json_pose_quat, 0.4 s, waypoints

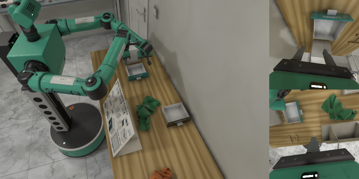R 590 -37 335, -1 3 -100, 26 -97 -3, 0. L 727 163 193, -5 54 -84, -99 -10 0, 66. Base. Camera 639 -940 1148, 0 63 -78, 100 -5 -4
{"right": {"position": [0.590, -0.037, 0.335], "rotation": [0.014, -0.992, -0.129, 0.003], "gripper": 0.000}, "left": {"position": [0.727, 0.163, 0.193], "rotation": [0.191, -0.713, 0.641, 0.210], "gripper": 0.066}, "base": [0.000, 0.000, 0.000]}

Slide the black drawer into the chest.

{"right": {"position": [0.589, -0.038, 0.335]}, "left": {"rotation": [0.192, -0.712, 0.641, 0.211]}, "base": [0.034, -0.109, 0.020]}
